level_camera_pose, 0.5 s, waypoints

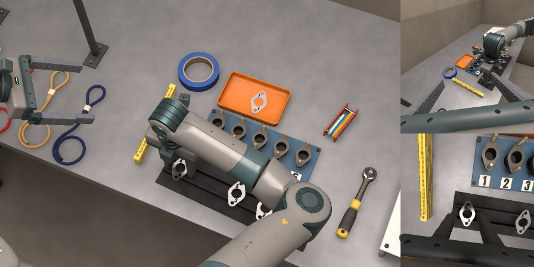R -131 1477 671, 1 100 2, 89 0 -45, 53. L -327 1225 740, 81 54 22, 27 -2 -96, 128. Camera 1507, -5 89 46, 100 5 0
R467869418501600502589500455053 L418806435581554522527498404128

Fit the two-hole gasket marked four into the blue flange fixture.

R467871418501600502589500455030
